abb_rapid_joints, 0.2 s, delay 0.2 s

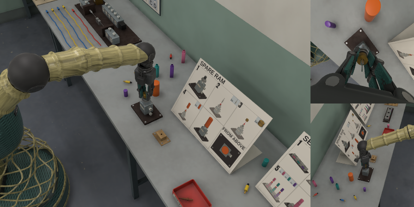R joints 138 12 35 86 145 66 161, 808 -56 130, 0 0 -100, 84 -55 0, 24. Torso joints 406. Base. Camera 702 -1033 1130, 10 67 -74, 99 -15 0
MoveAbsJ [137.6,12.3,35.4,86.4,145.3,65.7,160.6], vmax, fine, tool0;
g_MoveTo 24.4;
Set_torso [406.5];
Set_base [0.0,0.0,0.0];

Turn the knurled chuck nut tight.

MoveAbsJ [137.8,12.0,35.1,86.2,145.8,65.7,162.3], vmax, fine, tool0;
g_MoveTo 59.6;
Set_base [0.2,0.0,0.0];
